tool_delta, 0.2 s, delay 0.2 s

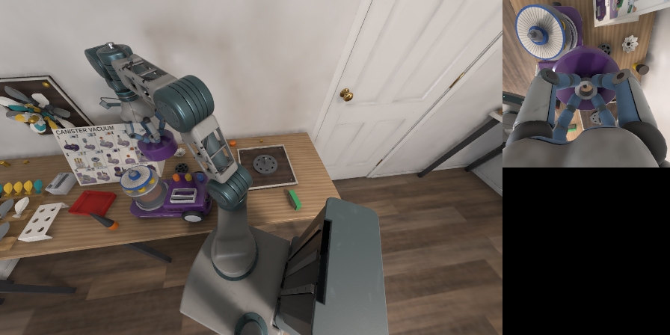R -382 439 501, 0 100 0, 69 0 72, 33, tips 0 -26 156, 26 0 157, 0 26 157, -26 0 157. Base. Head -69 52. Camera 777, 0 79 62, 100 0 0

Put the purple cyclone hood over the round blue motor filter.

R488394471500500500485t500510496i483500492m500483492r517500492 B500500500
